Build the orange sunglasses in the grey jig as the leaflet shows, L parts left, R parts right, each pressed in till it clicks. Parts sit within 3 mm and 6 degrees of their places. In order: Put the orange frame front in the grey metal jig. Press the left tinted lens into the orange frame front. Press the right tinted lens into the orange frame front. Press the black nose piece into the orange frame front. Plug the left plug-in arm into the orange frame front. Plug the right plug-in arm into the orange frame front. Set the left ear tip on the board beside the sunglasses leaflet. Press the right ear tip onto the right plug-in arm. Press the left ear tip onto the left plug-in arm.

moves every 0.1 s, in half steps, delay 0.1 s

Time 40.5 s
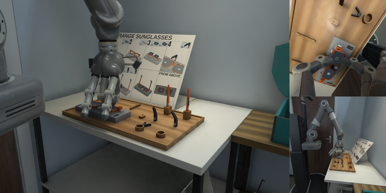C517 R476563440501600497482497402015t500478658i530624657m500516660r470624657e430413408

R498500500498472500500t500504500m500495500
R498502500498478500500t500504500m500495500
R499504502498486500500t500505499m500495500
R500508500498492500500t500505499m500495500
R500516500t500505500m500497500
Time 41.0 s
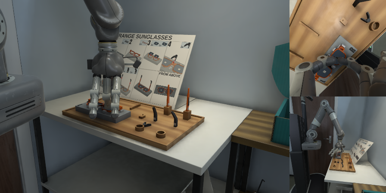C517 R475563440500600495502495400002t500484658i530624657m500509660r470624657e431413409

R500524500t500505500
R500536498
R499540496
hold
R499526494
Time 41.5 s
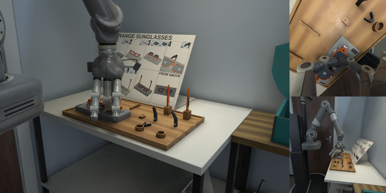C517 R475565441501600497503497400000t500489654i530624657m500508657r470624657e432414411

R499508494
R499500494t500496504m500503503
R499502494498500500500t500499501i500498501m500499500r500498501
Rt500502500i500493506m500495498r500493506
Rt500504499i500492506m500493497r500492506
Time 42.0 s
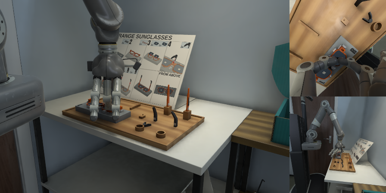C517 R475565440501600496503496400000t500487656i530623658m500509659r470623658e431414410

R500504498i500492506r500492506
R500492498t500501500i500496503m500497498r500496503
R500470498t500494501i500503498m500506500r500503498
R498438492500508500500t500486501i500508494m500516501r500508494
R494408477498522500500t500484502i500508493m500519501r500509493
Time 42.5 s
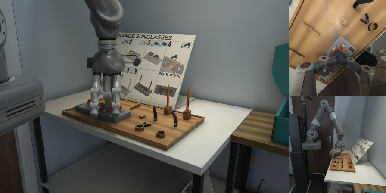C517 R475562440500600495503495400000t500487657i530616664m500508659r470616664e430412407

R492412452494544500500t500488501i500506495m500514501
R489440424491568498500
R489466408489584499500
R496482404487592497500
R503494421486578495500
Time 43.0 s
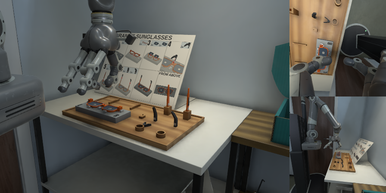C517 R473543422498600491448491415032t500472658i530625657m500527660r470625657e427404380

R504502460491544498500
R505504488494516500500
R506502499496506499500
R506500499498506499500e494500516
R505498497e489500515
